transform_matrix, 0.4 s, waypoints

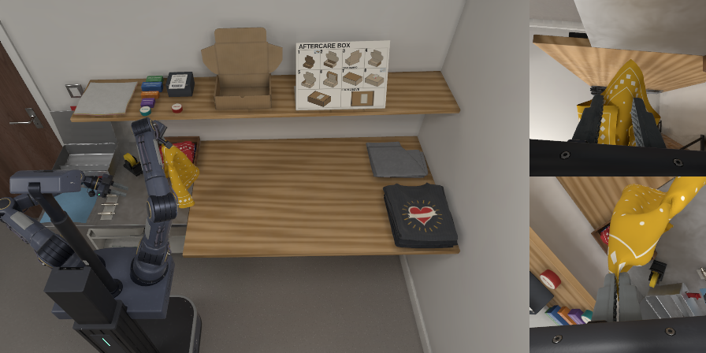R 440 -223 1324, 58 0 -82, -71 49 -50, 3. L 450 43 972, 0 -88 -47, 100 -1 1, 30. Base. Camera -759 -705 2449, 66 3 -75, 1 -100 -3
right matrix: -0.399 -0.712 0.577 0.440 -0.873 0.488 -0.001 -0.223 -0.281 -0.504 -0.817 1.324; gripper: 0.003
left matrix: 0.012 1.000 -0.005 0.450 0.469 -0.010 -0.883 0.043 -0.883 0.008 -0.470 0.972; gripper: 0.030
base: 0.000 0.000 0.000

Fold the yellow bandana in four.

right matrix: -0.401 -0.716 0.571 0.444 -0.873 0.487 -0.001 -0.223 -0.277 -0.499 -0.821 1.322; gripper: 0.000
left matrix: 0.008 1.000 -0.007 0.454 0.474 -0.009 -0.880 0.043 -0.880 0.004 -0.474 0.971
base: -0.017 0.000 0.000
